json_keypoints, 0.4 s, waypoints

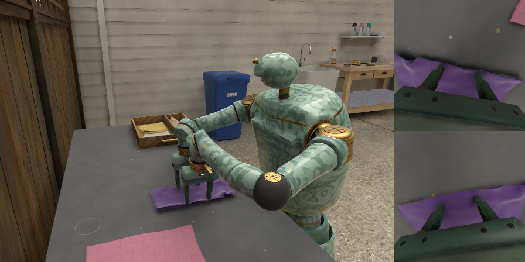R 511 -45 19, 0 8 -100, -100 0 0, 69. L 509 62 22, 1 -8 -100, 100 -1 1, 69. Base. Camera 781 855 563, -30 -89 -33, -95 32 0
{"right": {"points": [511.0, -54.4, 138.3, 555.1, -44.5, 18.6, 466.2, -44.7, 18.9]}, "left": {"points": [507.7, 71.8, 141.9, 553.0, 61.8, 22.6, 464.1, 62.5, 21.9]}, "base": [0.0, 0.0, 0.000]}

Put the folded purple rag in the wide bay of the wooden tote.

{"right": {"points": [510.4, -54.4, 132.2, 554.5, -44.5, 12.5, 465.6, -44.6, 12.7]}, "left": {"points": [507.9, 71.8, 135.3, 553.1, 61.7, 16.0, 464.2, 62.4, 15.4]}}
